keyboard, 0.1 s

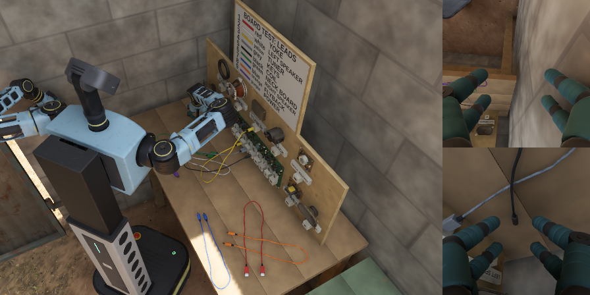R -110 1226 1309, 0 93 37, -100 0 -1, 36, tips 19 -26 131, 19 26 131, -19 26 131, -19 -26 131. L -723 1121 1210, 38 88 28, -58 -1 81, 65, tips 19 40 131, 19 -41 131, -19 -41 131, -19 41 131. Base. Camera 1318, 0 75 66, 100 0 0

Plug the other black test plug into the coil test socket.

R> x1 L> ring 0 2 1
